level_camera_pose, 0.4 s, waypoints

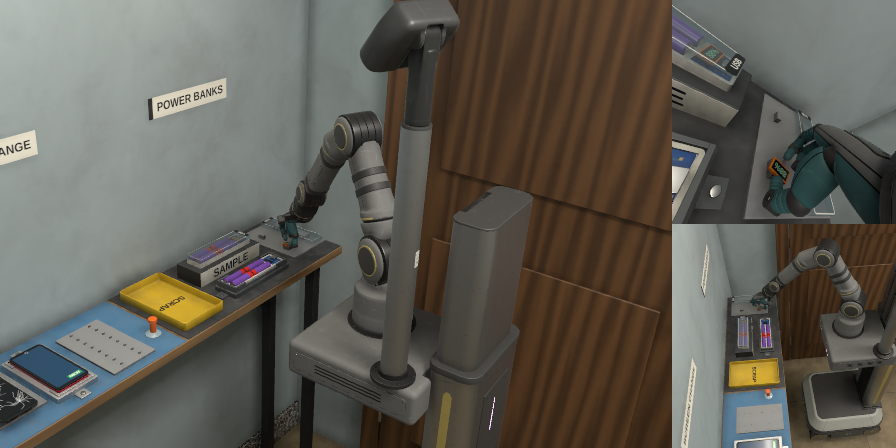R -82 933 1835, 0 100 0, -43 0 90, 14, tips 14 21 91, 14 58 91, 6 36 62. Base. Camera 953, 2 43 90, 100 -5 0
R479733709500600500457500590014t500500500i500500500m500500500 B500500500

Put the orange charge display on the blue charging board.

R480730709500600500428500569021t499495500i499505500
